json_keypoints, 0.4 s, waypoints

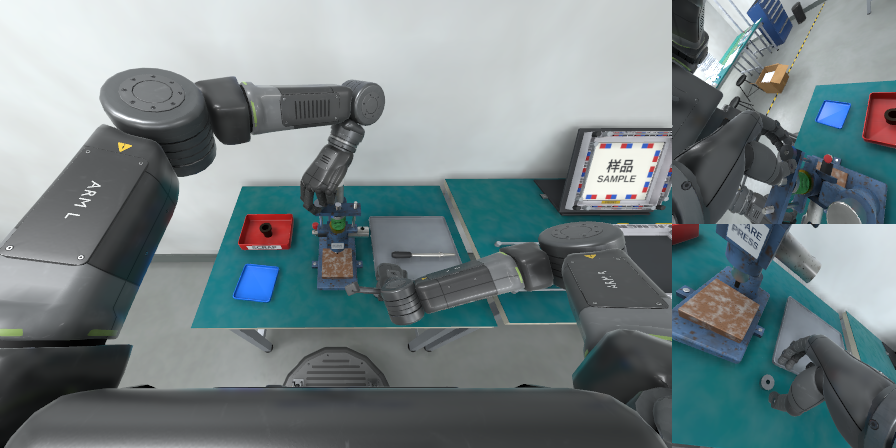R 327 -135 801, 0 0 -100, 99 -17 0, 44, tips 15 17 124, 24 76 126, 6 76 125, -10 40 66, -21 39 59. L 430 35 1058, -1 0 -100, 74 -67 -1, 18, tips 16 -30 124, 24 -64 125, 6 -63 125, -10 -43 56, -22 -41 51. Base. Head 0 52. Camera 71 -1 1444, 61 0 -79, 0 -100 0
{"right": {"points": [326.5, -135.1, 921.5, 294.8, -129.3, 801.5, 358.3, -140.1, 801.5], "thumb": [14.8, 16.8, 124.2], "index": [23.9, 76.4, 125.8], "middle": [6.5, 76.1, 125.2], "ring": [-10.0, 39.9, 65.8], "little": [-21.4, 38.7, 59.3]}, "left": {"points": [430.9, 35.5, 1178.2, 443.8, 22.3, 1058.1, 415.3, 47.9, 1058.3], "thumb": [16.2, -30.3, 124.2], "index": [24.1, -64.4, 125.4], "middle": [6.5, -62.9, 125.2], "ring": [-10.0, -43.1, 55.8], "little": [-21.6, -41.5, 51.0]}, "base": [0.0, 0.0, 0.000], "head": [-0.001, 0.908]}

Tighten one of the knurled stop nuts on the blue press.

{"right": {"points": [326.5, -135.0, 921.5, 295.0, -129.4, 801.5, 358.4, -140.2, 801.6], "thumb": [15.1, 16.5, 124.2], "middle": [6.5, 75.9, 125.4], "ring": [-10.1, 39.9, 66.0], "little": [-21.0, 38.8, 59.3]}, "left": {"points": [430.4, 35.3, 1178.2, 439.7, 27.0, 1058.1, 420.2, 43.7, 1058.2], "thumb": [16.2, -29.2, 124.3], "index": [24.2, -65.5, 125.5], "middle": [6.5, -64.0, 125.3], "ring": [-10.1, -43.4, 55.6], "little": [-21.2, -41.4, 51.1]}}
